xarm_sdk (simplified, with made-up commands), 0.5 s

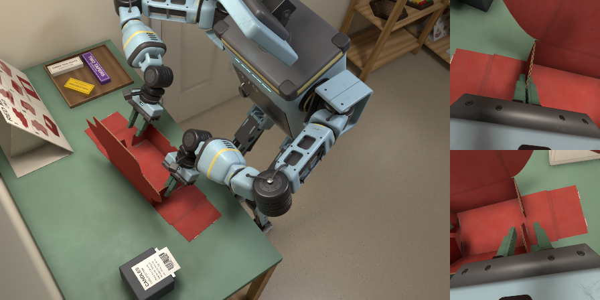R 481 -181 911, 50 5 -87, 9 -100 -1, 36. L 517 55 862, 57 6 -82, 9 -100 0, 2. Base. Camera 934 648 2128, -43 -39 -81, -77 63 11
right.set_servo_cartesian([481.3, -181.3, 910.6, -179.5, -30.1, 5.1])
right.set_gripper_position(281)
left.set_servo_cartesian([516.9, 55.5, 861.7, -179.8, -35.3, 5.2])
left.set_gripper_position(15)
base.move(0.0, 0.0, 0.0)

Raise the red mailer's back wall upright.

right.set_servo_cartesian([501.5, -178.6, 868.2, -179.5, -30.1, 4.6])
left.set_servo_cartesian([512.5, 55.3, 847.2, -179.6, -33.2, 4.8])
left.set_gripper_position(0)
